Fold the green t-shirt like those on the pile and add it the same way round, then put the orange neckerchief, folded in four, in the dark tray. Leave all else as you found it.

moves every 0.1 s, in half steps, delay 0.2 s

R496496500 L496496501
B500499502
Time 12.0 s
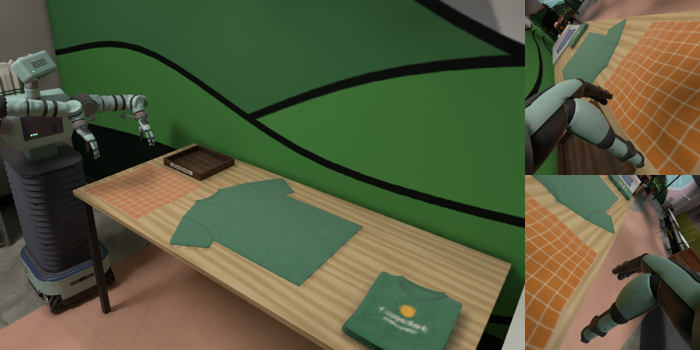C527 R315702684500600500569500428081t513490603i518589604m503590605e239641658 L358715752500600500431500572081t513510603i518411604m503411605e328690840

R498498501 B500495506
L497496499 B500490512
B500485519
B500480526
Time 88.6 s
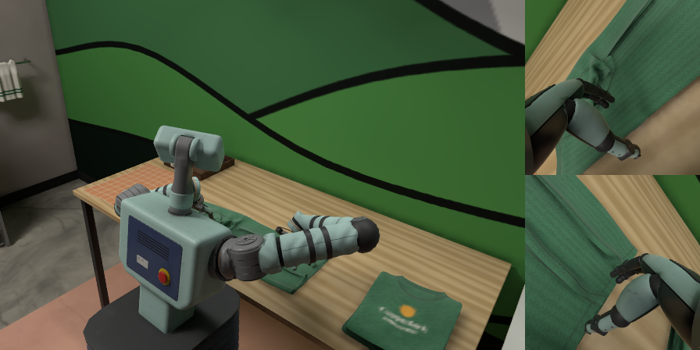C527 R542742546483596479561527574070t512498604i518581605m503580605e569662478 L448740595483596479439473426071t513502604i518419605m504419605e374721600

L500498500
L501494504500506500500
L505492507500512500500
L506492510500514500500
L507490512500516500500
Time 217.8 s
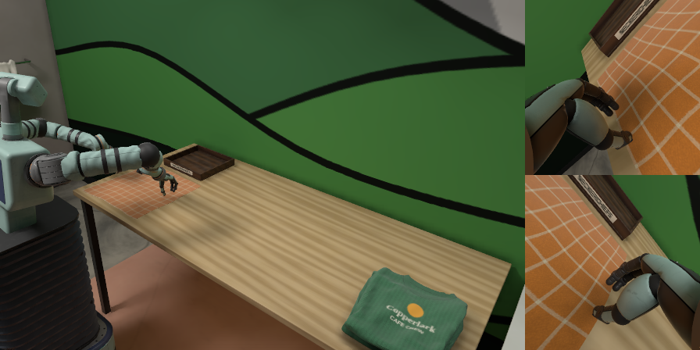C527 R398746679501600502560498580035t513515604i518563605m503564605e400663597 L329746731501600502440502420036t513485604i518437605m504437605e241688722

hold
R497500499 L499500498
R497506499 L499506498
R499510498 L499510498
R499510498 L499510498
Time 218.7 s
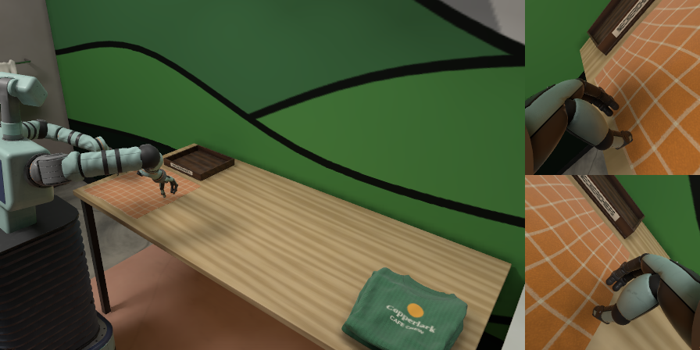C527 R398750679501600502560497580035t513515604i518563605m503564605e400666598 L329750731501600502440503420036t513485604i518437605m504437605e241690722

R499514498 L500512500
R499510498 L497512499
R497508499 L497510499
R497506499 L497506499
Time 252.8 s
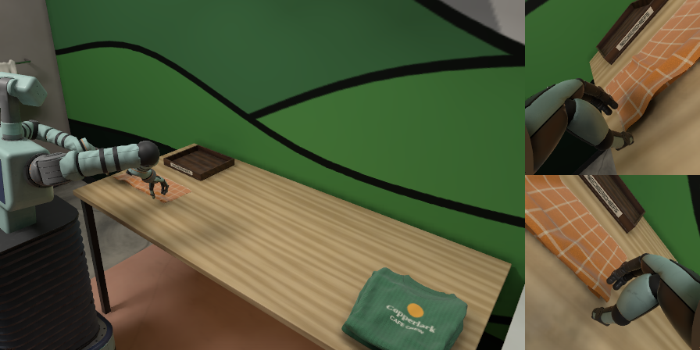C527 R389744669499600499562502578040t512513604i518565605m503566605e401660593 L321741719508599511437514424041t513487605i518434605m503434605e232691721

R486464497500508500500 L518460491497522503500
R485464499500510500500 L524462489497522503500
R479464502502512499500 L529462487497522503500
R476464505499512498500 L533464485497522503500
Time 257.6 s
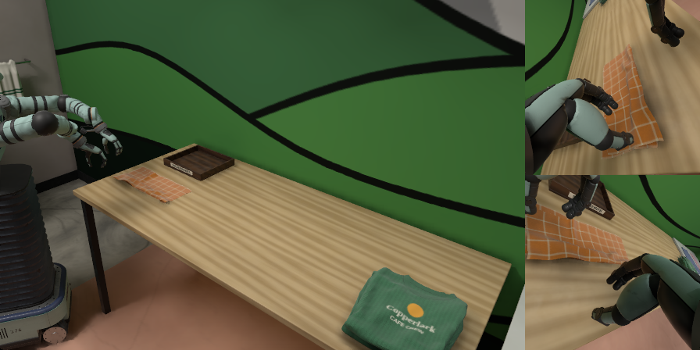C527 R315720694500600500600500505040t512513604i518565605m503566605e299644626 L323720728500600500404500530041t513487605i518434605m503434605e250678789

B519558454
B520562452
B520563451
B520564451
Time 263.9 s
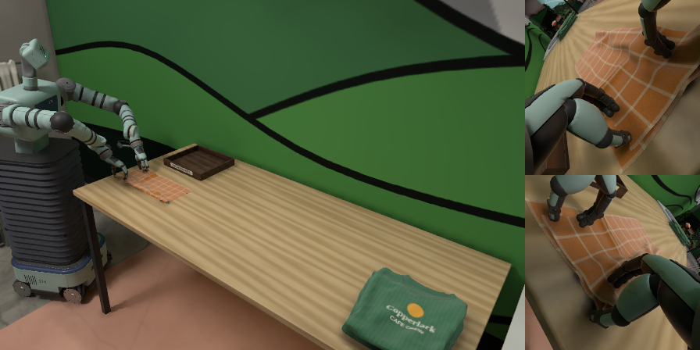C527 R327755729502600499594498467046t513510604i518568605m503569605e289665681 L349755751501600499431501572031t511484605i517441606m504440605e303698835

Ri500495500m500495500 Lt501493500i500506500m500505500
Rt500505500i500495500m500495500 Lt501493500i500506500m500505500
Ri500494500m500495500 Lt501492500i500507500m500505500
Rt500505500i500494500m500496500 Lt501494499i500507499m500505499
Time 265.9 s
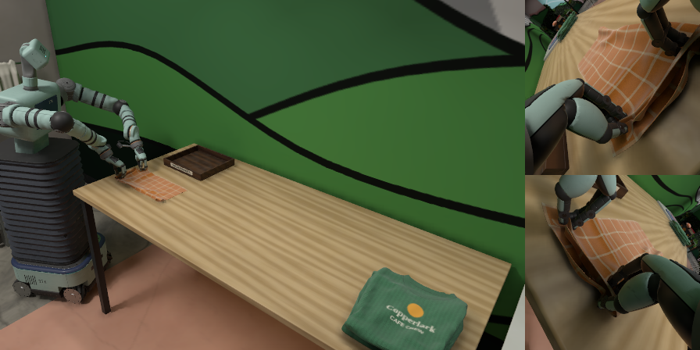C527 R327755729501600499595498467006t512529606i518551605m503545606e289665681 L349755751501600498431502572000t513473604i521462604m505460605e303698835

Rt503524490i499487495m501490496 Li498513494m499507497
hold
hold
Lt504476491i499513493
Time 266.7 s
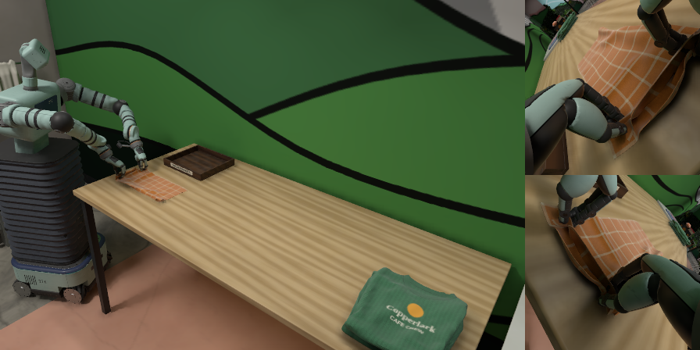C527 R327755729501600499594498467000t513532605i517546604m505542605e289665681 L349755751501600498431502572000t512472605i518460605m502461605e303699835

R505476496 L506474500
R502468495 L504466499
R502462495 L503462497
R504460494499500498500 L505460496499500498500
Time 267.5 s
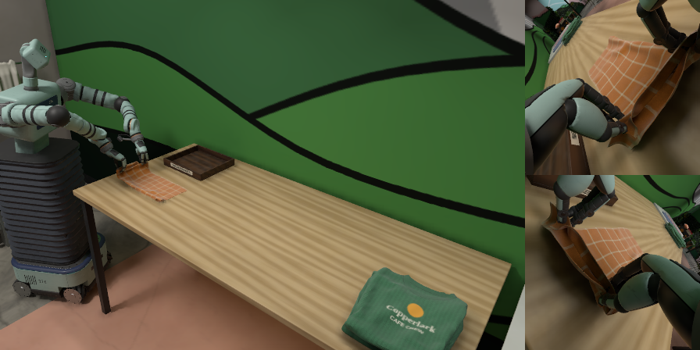C527 R330743727502600499594497467000t513532605i517546604m505543606e287657678 L352743749502600498431503572000t512472605i518459605m502461605e305693835

R512462487 L512462491499500496500
R512464487499500498500 L513462490
R512468487 L513466490497500499500
R513470489499500498500 L512470491
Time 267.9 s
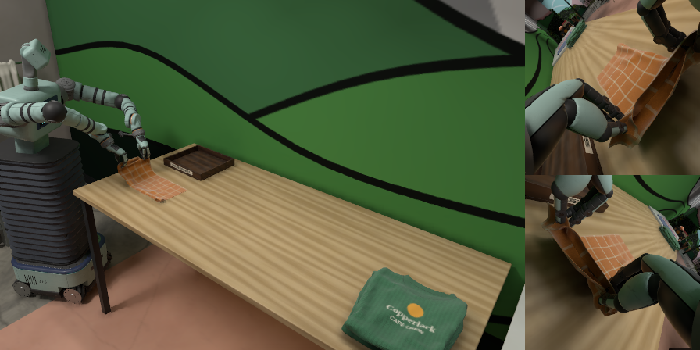C527 R334735724505600498594495467000t513532605i517546604m505543606e285650675 L356735747504600496431505572000t513472605i518459605m502461605e307688833

R513474489499500496500 L510474492499500498500
R509478490 L510476492
R504486494 L505486496499500498500
hold
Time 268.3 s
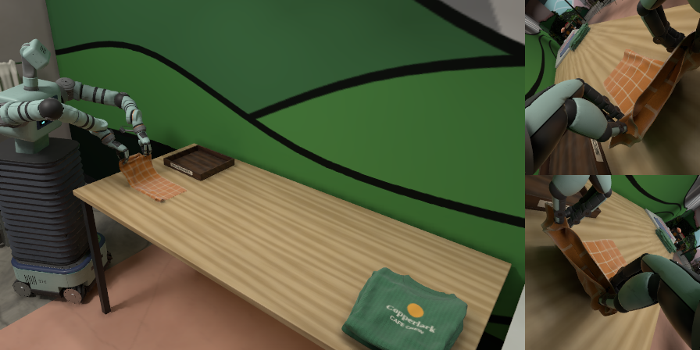C527 R337729721506600498594493467000t513532605i517546604m505543606e283647673 L359729744504600495431506572000t513472605i518459605m502461605e308685830

L499496503
hold
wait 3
R504488494 L505488496
R511478489499500498500 L512478491499500498500
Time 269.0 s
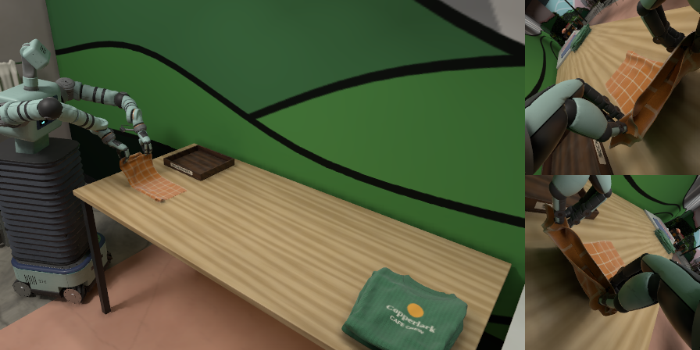C527 R337729721507600498594493467000t513532605i517546604m505543606e283647673 L359729744505600495431507572000t513472605i518459605m502461605e308685830

R516470485499500496500 L515470488497500497500
R517464483499500496500 L516466487
R519458482499500496500 L518462486499500496500
R521454481499500496500 L520458486498500494500
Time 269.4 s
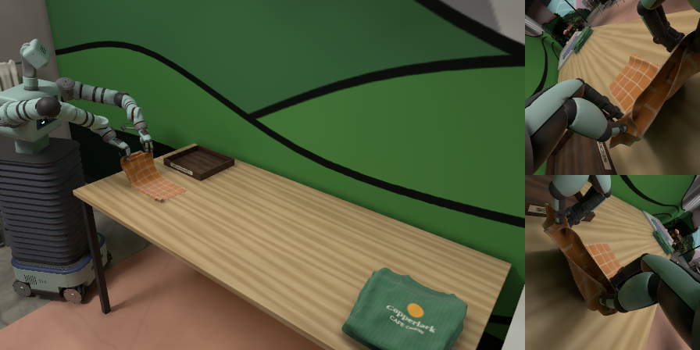C527 R340725719508600497594492467000t513532605i517546604m505543606e282645672 L361725742506600494431508572000t513472605i518459605m502461605e309683828

R521450483499500496500 L520454486497500497500
R522446485498500494500 L519450488497500497500
R517444489498500494500 L516446492496500495500
R514440492498500494500 L511444496496500495500
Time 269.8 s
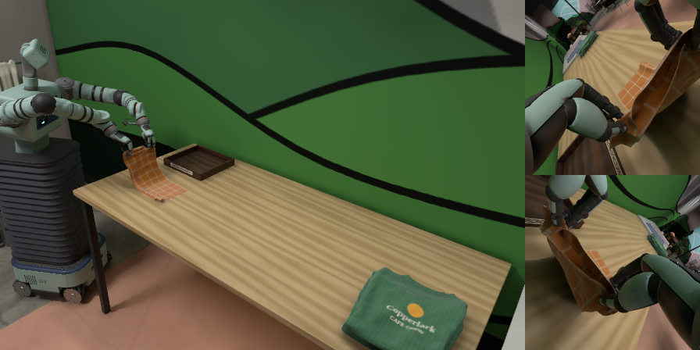C527 R345715715510599496594489467000t513532605i517546604m505543606e279640670 L366716739507599492431511572000t513472605i518459605m502461605e310679823

R509436496498500494500 L508440499496500495500e502470495
R503434501498500494500 L503438503496500495500
R500430504498500494500 L499434509496500495500
R498426507498500494500 L498430511496500495500
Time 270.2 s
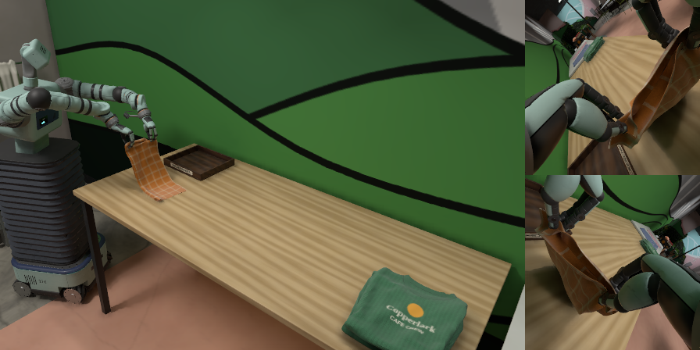C527 R349703713514599495593485467000t514532605i517546604m505543606e276635669 L370705737510599489432515571000t513472605i518459605m502461605e311673821

R497424510498500494500 L499428513497500497500
R498424511 L498426516497500497500
R499426513499502496500 L494428517496500495500
R498428516498500494500 L495430519496500495500
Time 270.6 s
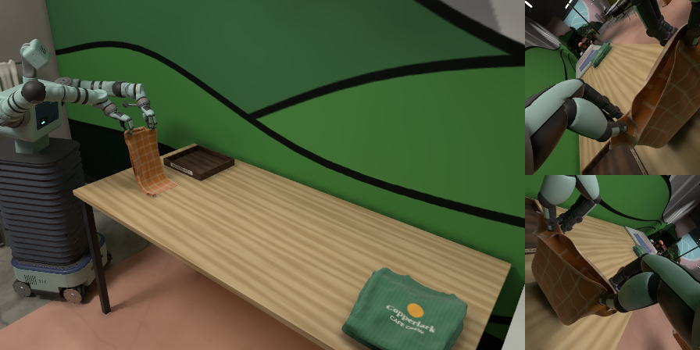C527 R349685715518598493593480468000t514532605i517546604m505543606e271626671 L370688739513598486432519571000t513472605i518459605m502462605e311665824

R496434517498500494500 L495434521497500497500
R496440517498500494500 L495440521497500497500
R493444520 L490444523497500497500
R488448524501500497500 L487448527
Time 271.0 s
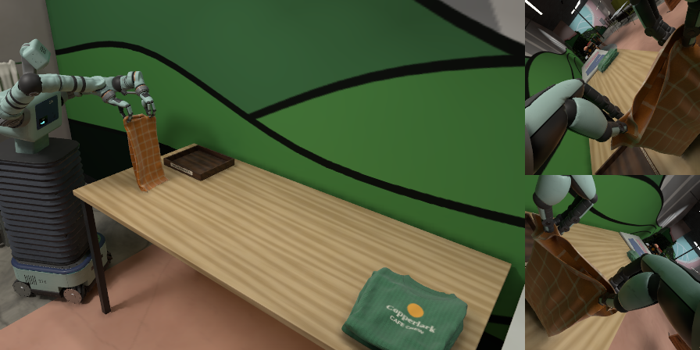C527 R349672718521597492592477468000t514532605i517546604m505543606e269621673 L369675742516597483433523570000t513472605i518459605m502462605e310660826

R483452528499500496500 L483452532499502498500
R481456533 L480456536
R480460536499500498500 L478462538499500498500
R477464535 L478464537
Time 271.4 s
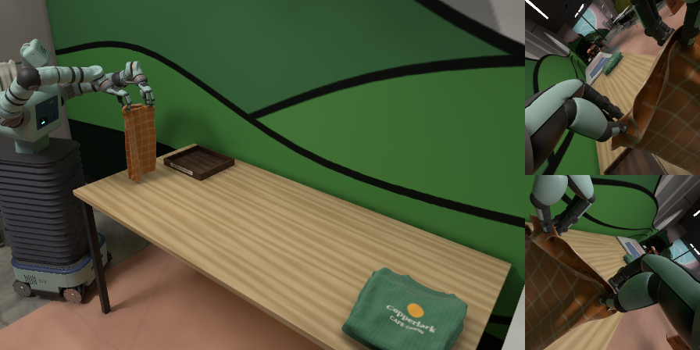C527 R347660724524597491591474468000t514532605i517546604m505543606e266615679 L367663748518597481433526570000t513471605i518459605m502462605e309654833

R476468533499500498500 L479468534499500498500
R479472529 L480472531
R482476526 L483478528
R485480521 L485482523500500500500
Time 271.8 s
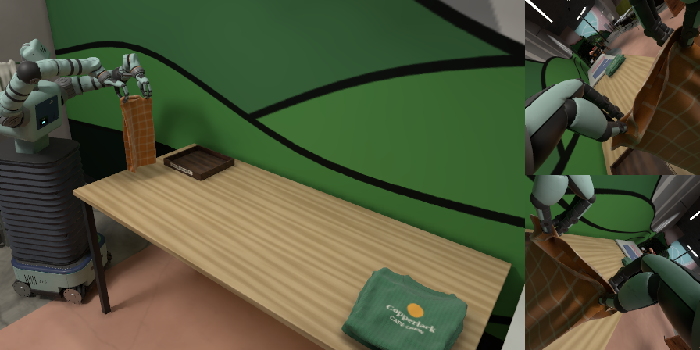C527 R343653732525596491591473468000t514532605i517546604m505543606e265611684 L363656756519596480434527570000t513471605i518459605m502462605e307651840

R489488511 L490490513
hold
hold
hold
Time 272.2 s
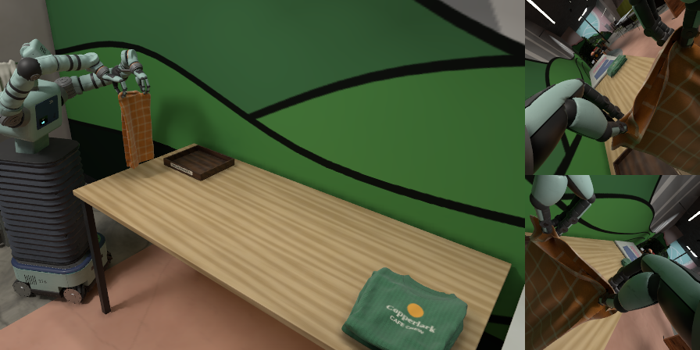C527 R340650736525596491591473468000t514532605i517546604m505543606e264609686 L360653760519596480434528569000t513471605i518459605m502462605e306650843

hold
hold
hold
hold
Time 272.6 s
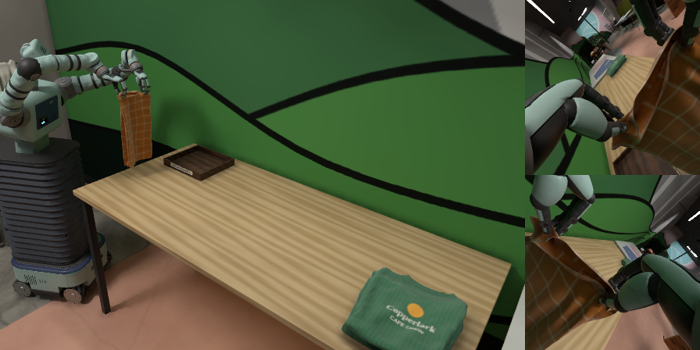C527 R340650736525596491591473468000t514532605i517546604m505543606e264609686 L360653760519596480434527570000t513471605i518459605m502462605e306650843

hold
hold
hold
hold
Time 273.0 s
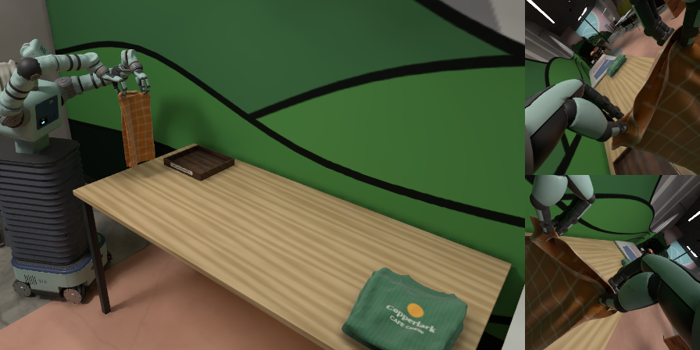C527 R340650736525596491591473468000t514532605i517546604m505543606e264609686 L360653760519596480434527570000t513471605i518459605m502462605e306650843

hold
hold
hold
hold
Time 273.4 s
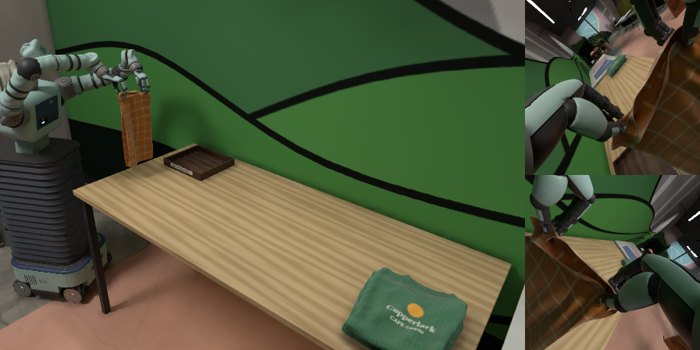C527 R340650736525596491591473468000t514532605i517546604m505543606e264609686 L360653760519596480434527570000t513471605i518459605m502462605e306650843

hold
hold
hold
hold
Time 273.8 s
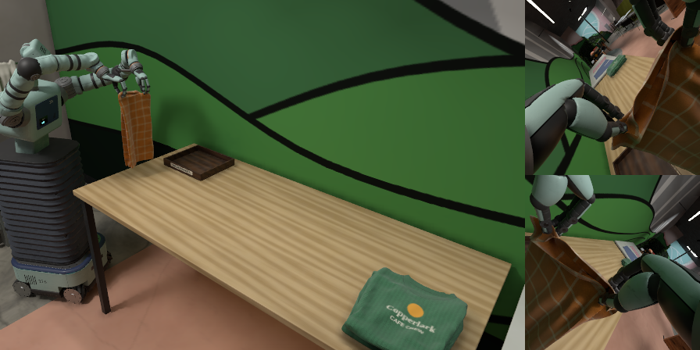C527 R340650736525596491591473468000t514532605i517546604m505543606e264609686 L360653760519596480434527570000t513471605i518459605m502462605e306650843

hold
hold
hold
hold
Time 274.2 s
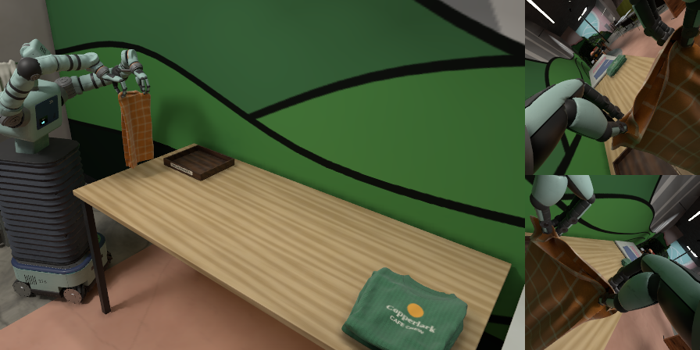C527 R340650736525596491591473468000t514532605i517546604m505543606e264609686 L360653760519596480434527570000t513471605i518459605m502462605e306650843

hold
hold
hold
hold
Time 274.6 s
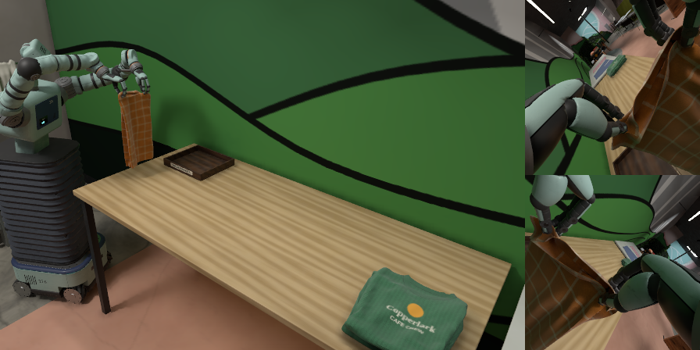C527 R340650736525596491591473468000t514532605i517546604m505543606e264609686 L360653760519596480434527570000t513471605i518459605m502462605e306650843

hold
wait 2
Le512536482
L497496499e521562466
Le519568456
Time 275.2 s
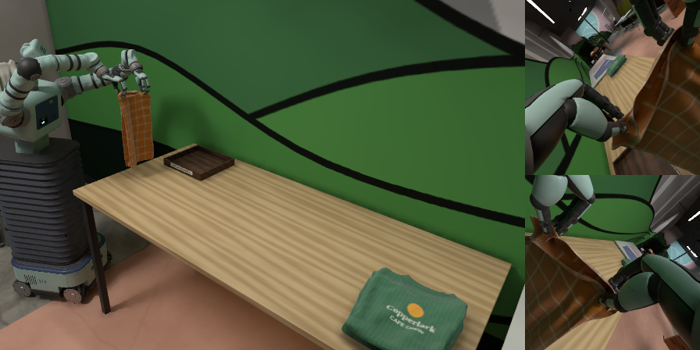C527 R340650736525596491591473468000t514532605i517546604m505543606e264609686 L360653760519596480434527570000t513471605i518459605m502462605e307653841

L497500499500500500500e517564450
Le511560446
R496498500 Le510558436
L498496501e505550429
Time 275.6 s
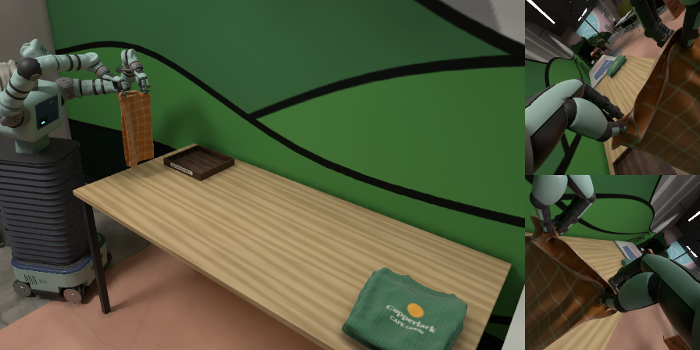C527 R341650736525596491591473468000t514532605i517546604m505543606e264609686 L360653760519596480434528570000t513471605i518459605m502462605e310664834

Le500538440
L497498499
hold
hold
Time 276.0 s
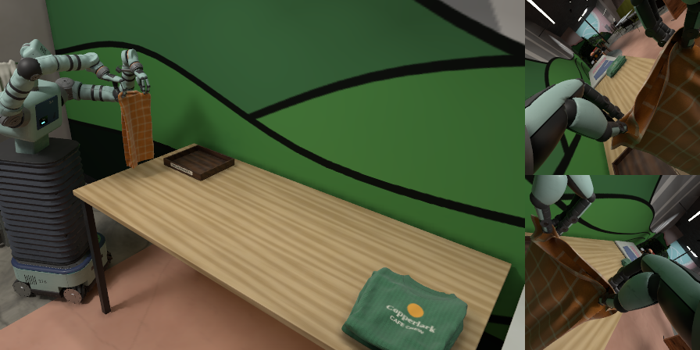C527 R341650736525596491591473468000t514532605i517546604m505543606e264609686 L361653760519596480434528570000t513471605i518459605m502462605e311675820

hold
hold
hold
hold
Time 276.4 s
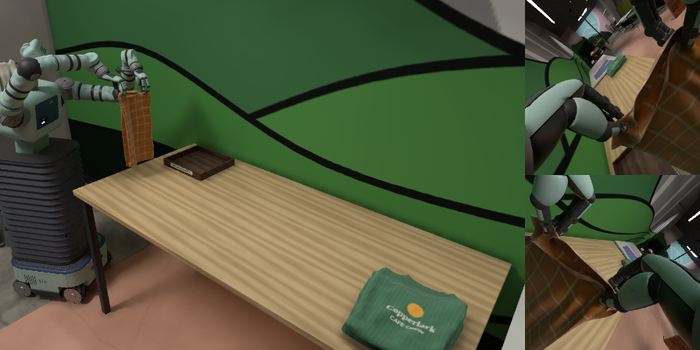C527 R340650736525596491591473468000t514532605i517546604m505543606e264609686 L360653760519596480434528569000t513471605i518459605m502462605e311675820

B504505500
B512515499
R502498506499500498500 B521526498
B529536497
B534541497
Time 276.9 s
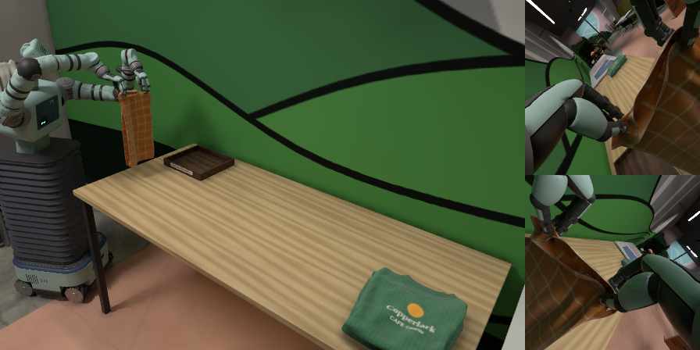C527 R343649737526596491591472468000t514532605i517546604m505543606e270609691 L363652762520596480434528570000t513471605i518459605m502462605e317675826

B534542497
B532540497
B527533497
B519523498
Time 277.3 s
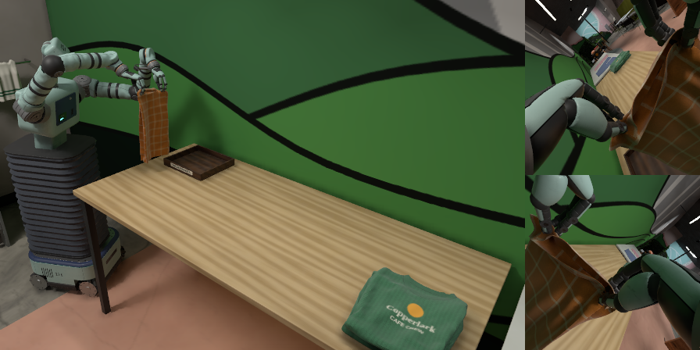C527 R363651755525596490590473467000t514532605i517546604m505543606e286609706 L383654779518596479434527570000t513471605i518459605m502462605e335675840

B509512499
B508503500
B518497500
B529495500
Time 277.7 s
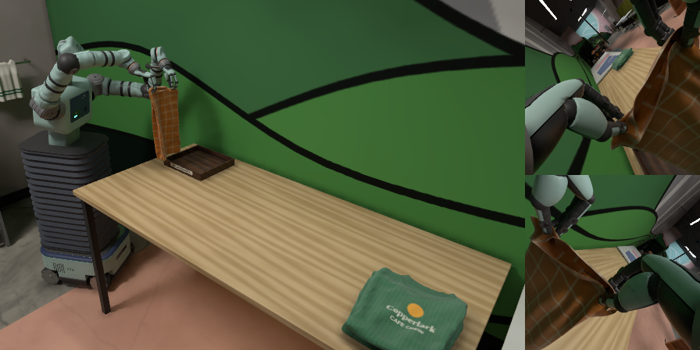C527 R370650761526596490590472467000t514532605i517546604m505543606e291609711 L391653785518596479435528570000t513471605i518459605m502462605e341675845

B534495500
B531496500
B521498500
R479486506
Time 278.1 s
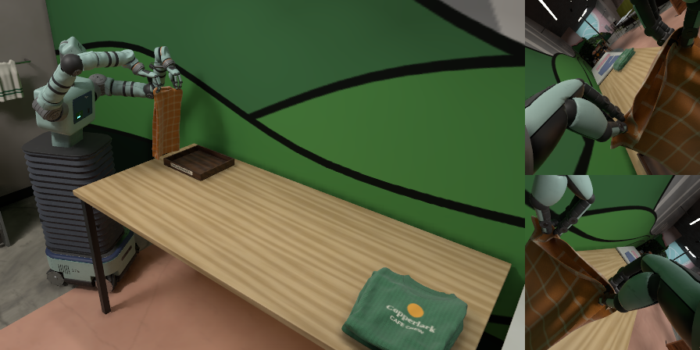C527 R379650756526596490590472467000t514532605i517546604m505543606e303610708 L400653780519596480435528571000t513471605i518459605m502462605e352675842

hold
hold
hold
hold
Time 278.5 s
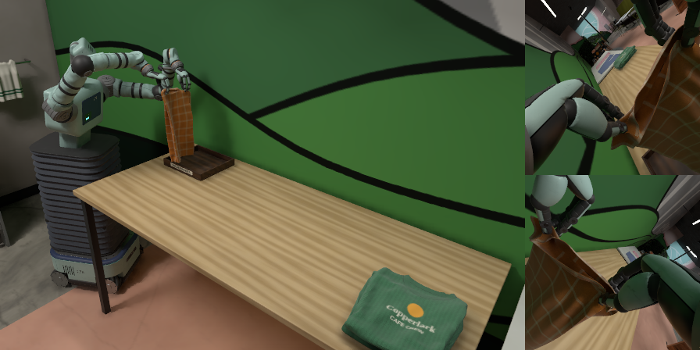C527 R385650755526596490590472467000t514532605i517546604m505543606e307608706 L406653779519596480435528570000t513471605i518459605m502462605e357675841

hold
hold
hold
hold
